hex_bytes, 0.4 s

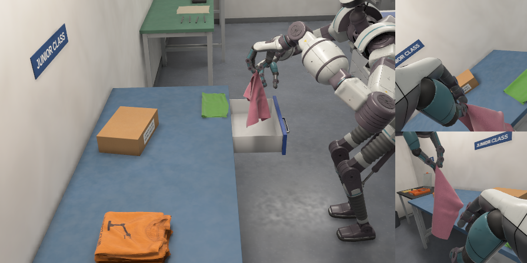R 318 903 1967, 9 70 -71, -87 -28 -40, 46, tips 22 25 153, 30 91 154, 5 91 154. L 228 742 1782, -30 95 8, 91 31 -29, 0, tips 21 -51 151, 29 -68 154, 6 -65 152. Base. Camera 1892, -2 51 86, 100 4 0

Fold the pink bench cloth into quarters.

6AF92F8F767494A9B39CD8008008008008008008008008007718327DC896737598FFF800800800800800800800800800800800800
